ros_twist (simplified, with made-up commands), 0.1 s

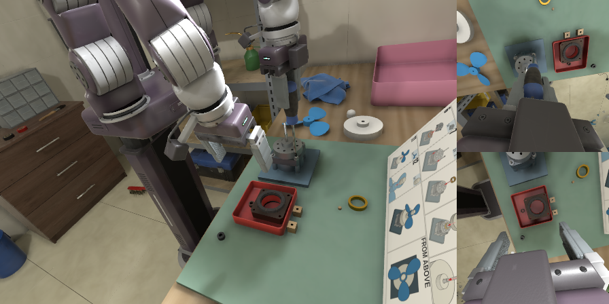R 380 -232 214, 3 26 -97, 99 -10 1, 94. L 424 -50 244, 0 0 -100, -39 -92 0, 29. Base. Camera 584 -545 497, -49 66 -57, 87 43 -24

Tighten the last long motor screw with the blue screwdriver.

right_twist: {linear: {x: 0.000, y: 0.000, z: 0.000}, angular: {x: 0.00, y: 0.00, z: 0.00}}
right_gripper: {position: 0.094}
left_twist: {linear: {x: 0.003, y: 0.009, z: 0.000}, angular: {x: -0.02, y: -0.01, z: -2.15}}
left_gripper: {position: 0.000}
cmd_vel: {linear: {x: 0.000, y: 0.000}, angular: {z: 0.00}}
